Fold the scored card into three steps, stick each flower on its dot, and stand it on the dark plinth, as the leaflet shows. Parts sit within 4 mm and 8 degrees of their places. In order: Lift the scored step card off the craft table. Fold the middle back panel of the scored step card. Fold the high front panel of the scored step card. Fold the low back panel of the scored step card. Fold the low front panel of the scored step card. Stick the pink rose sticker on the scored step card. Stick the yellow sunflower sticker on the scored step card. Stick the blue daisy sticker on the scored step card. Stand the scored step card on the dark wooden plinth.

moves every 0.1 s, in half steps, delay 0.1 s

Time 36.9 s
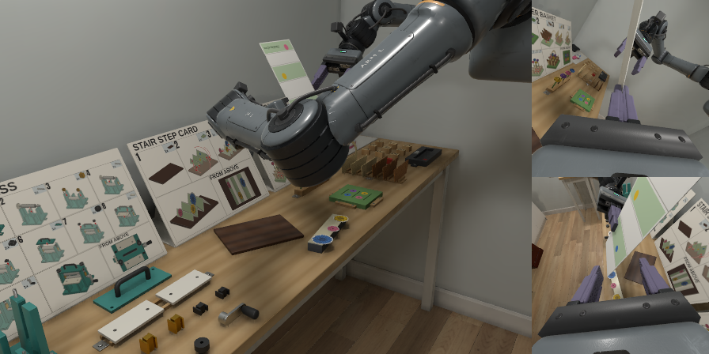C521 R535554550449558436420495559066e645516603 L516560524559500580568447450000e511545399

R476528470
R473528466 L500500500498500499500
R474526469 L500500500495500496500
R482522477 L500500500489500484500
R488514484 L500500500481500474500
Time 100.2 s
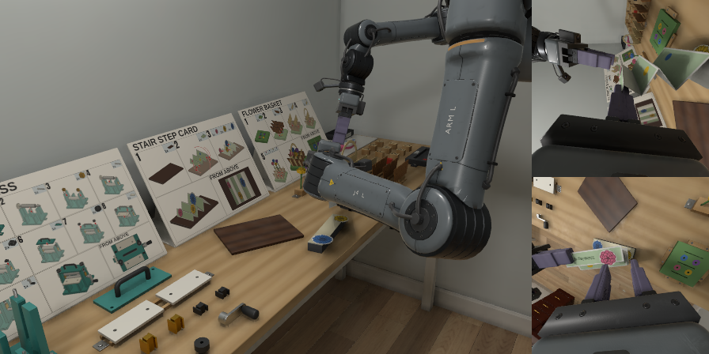C521 R544590553475593472507531595036e629518599 L533590529512517598478597486000e557573394

R477450503456504507500 L458448497503518488500
R477450503455506508500 L460446497503518488500
R479452504455506508500 L460446497503518488500
R482456501454506510500 L460448497504520486500
R479458497455508513500 L457446498503520488500
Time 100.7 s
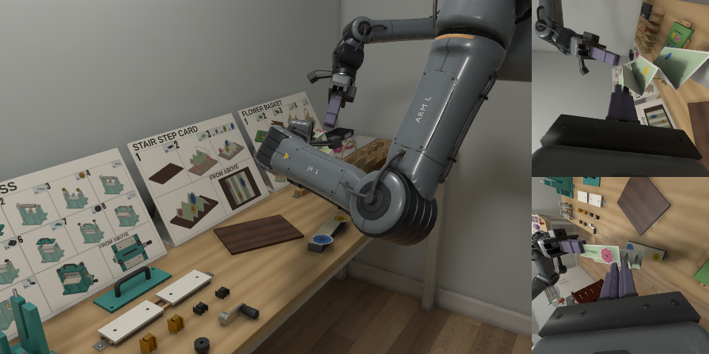C521 R538577554468572438508567574006e634520600 L522576528530512595487599491000e540568399

R479462493454510515500 L458446497503518488500
R478466490455512517500 L460446497503518488500
R476466485457512518500 L460446497501520487500
R476464481457514518500 L460446497500520489500
R476464476458514521500 L460448497502518490500
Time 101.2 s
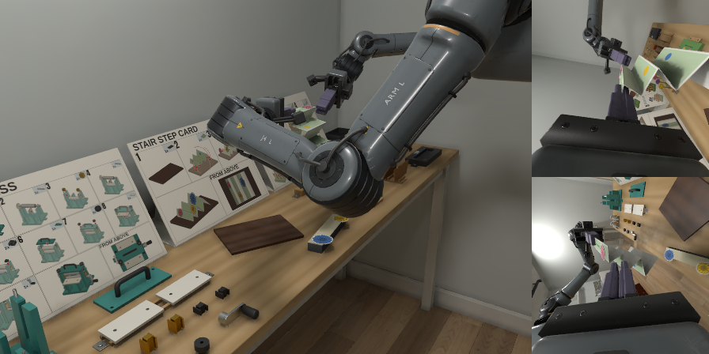C521 R532566551453535419501592539006e640529598 L510561528548505588498600495000e523560408

R480466476464512521500 L465454495502516490500e448450529
R484472482473510516500 L473466497501512494500e455454517
R488480488480508511500 L481476498500508496500e469466510
R494492493 L491490500e484484506
hold
